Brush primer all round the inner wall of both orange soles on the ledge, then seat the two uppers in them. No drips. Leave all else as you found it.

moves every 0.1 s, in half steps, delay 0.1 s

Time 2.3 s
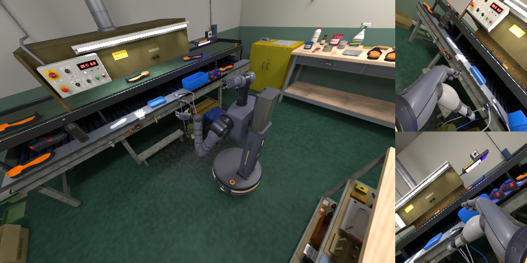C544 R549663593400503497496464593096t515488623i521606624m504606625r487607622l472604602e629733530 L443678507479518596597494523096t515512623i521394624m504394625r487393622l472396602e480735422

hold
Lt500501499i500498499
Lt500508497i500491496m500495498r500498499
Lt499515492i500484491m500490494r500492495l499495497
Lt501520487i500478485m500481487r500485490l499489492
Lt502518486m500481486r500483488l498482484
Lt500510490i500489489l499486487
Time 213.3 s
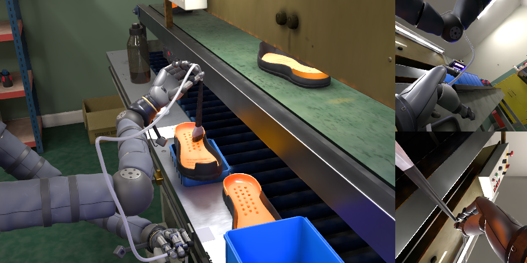C524 R496588529584450481509479597000t517536625i522551626m502548624r488547622l472549610e462618436 L482669437541517410495599516096t515512623i523396625m506394625r490461568l478463562e396672520

R516504472500506500500
R520504467500506500500
R521504466500506500500
R520504467
R518504474500504500500
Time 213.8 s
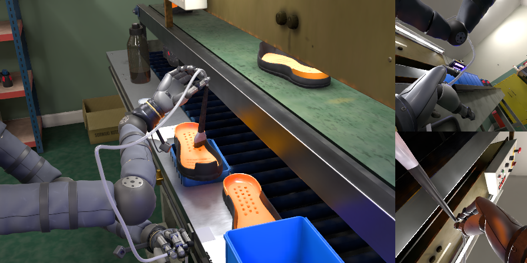C524 R500589521583449477514479597000t517536625i522551626m502548624r488547622l472549610e464619430 L482669437541517410495599516096t515512623i523396625m506394625r490461568l478463562e396672520

R516502477500504500500
R512502479500504500500
R511502476502504501500e503498485 Lr496495491
R514502469502506501500e505492479
R517502461500506500500
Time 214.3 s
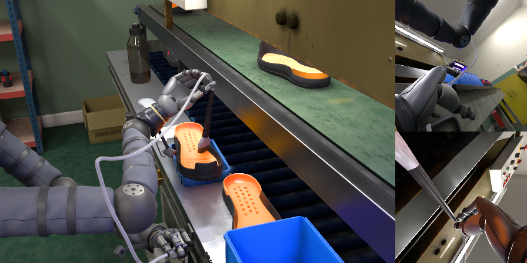C524 R503589514582450473518478596000t517536625i522551626m502548624r488547622l472549610e465619424 L482669437541517410495599516096t515512623i523396625m506394625r490461568l478463562e396672520

R516502462500504500500 Lr497495491
R511502466
R506500473500502500500
R505500475
R507500476
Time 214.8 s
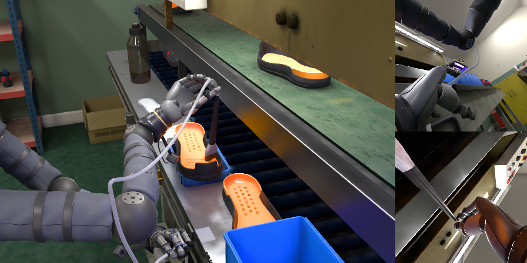C524 R506589504581450470521478595000t517536625i522551626m502548624r488547622l472549610e466619415 L482669437541517410495598516096t515512623i523396625m506394625r490461568l478463562e396672520

R505498475
R503498475
R501500477
R500500476
R499500473
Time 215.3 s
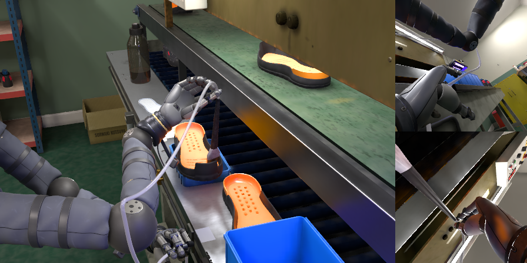C524 R506589498581450470521478595000t517536625i522551626m502548624r488547622l472549610e466619410 L482669437541517410495598516096t515512623i523396625m506394625r490461568l478463562e396672520

R498500474
R497500476e499494480
R495500479e500492483
R491500482
R482500480
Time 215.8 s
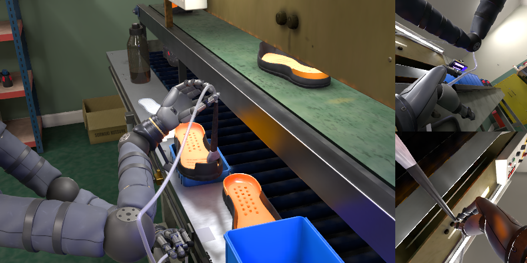C524 R504589491581450470521478595000t517536625i522551626m502548624r488547622l472549610e465619403 L482669437541517410495599516096t515512623i523396625m506394625r490461568l478463562e396672520

R471498478
R471486485
R478478493
R489484498
Lr497495492
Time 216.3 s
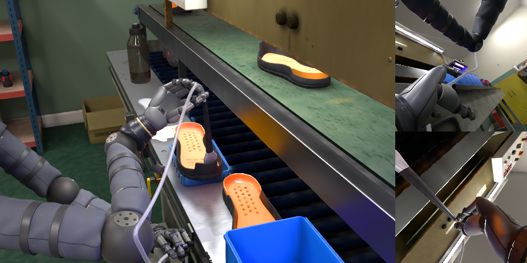C524 R497586488581450470521478595000t517536625i522551626m502548624r488547622l472549610e465618401 L482669437541517410495598516096t515512623i523396625m506394625r490461568l478463562e396672520

hold
hold
hold
R504492498
R505484496 Lr497495491
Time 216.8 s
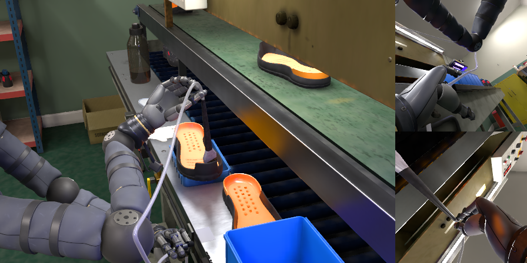C524 R497585488581450470522478595000t517536625i522551626m502548624r488547622l472549610e465618401 L482669437541517410495598517096t515512623i523396625m506394625r490461568l478463562e396672520

R502488497
R499500497
R500512500e500498500
R503524502
R511528502
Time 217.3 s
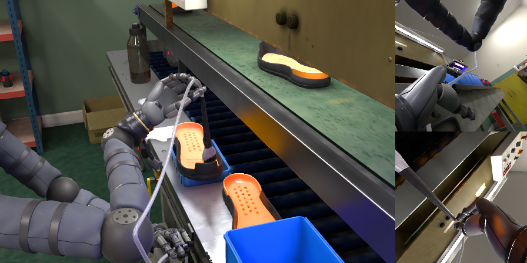C524 R497584488581450470521478595000t517536625i522551626m502548624r488547622l472549610e465617401 L482669437541517410495598517096t515512623i523396625m506394625r490461568l478463562e396672520

R513526502
R493514503
R471506504
R462506513
R466506521
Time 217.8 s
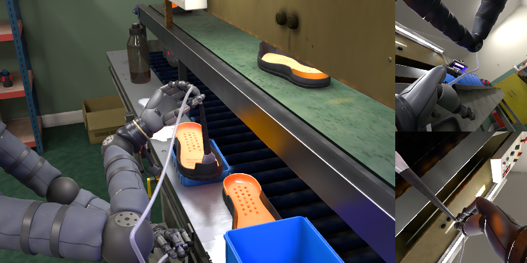C524 R493588489581449470521478595000t517536625i522551626m502548624r488547622l472549610e465620404 L482669437541517410495598517096t515512623i523396625m506394625r490461568l478463562e396672520

R474506521e502498533
R479506517
R482504516
R482504516
R483504518
